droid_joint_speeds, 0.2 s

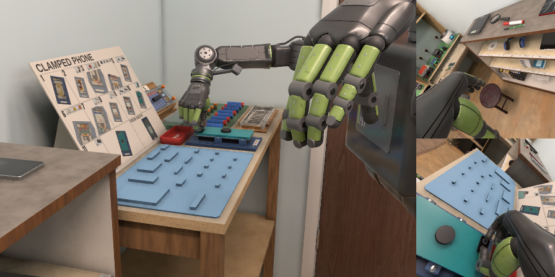R joints 86 83 -88 83 126 -76 -74, 413 -444 36, -1 1 -100, 34 94 0, 7, tips 17 30 106, 18 62 107, 6 44 74, -10 40 66, -22 39 59. L joints 166 81 -113 130 94 -116 73, 296 369 277, 0 1 -100, -83 -55 -1, 96, tips 15 12 123, 21 -106 124, 4 -106 125, -13 -107 122, -28 -104 102. Torso joints 289. Base. Camera 439 792 388, -4 -96 -29, -100 4 1

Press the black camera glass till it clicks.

[0.00, 0.00, 0.00, 0.00, 0.00, 0.00, -0.01, 0.93, 0.000, 0.007, 0.002, 0.000, 0.007, 0.003, 0.000, 0.000, 0.000, 0.000, 0.000, 0.000, 0.000, 0.000, 0.000, 0.00, 0.00, 0.00, 0.00, 0.00, 0.00, 0.00, 0.00, 0.000, 0.000, 0.000, 0.000, 0.000, 0.000, 0.000, 0.000, 0.000, 0.000, 0.000, 0.000, 0.000, 0.000, 0.000, 0.000, 0.000, 0.000, 0.00]
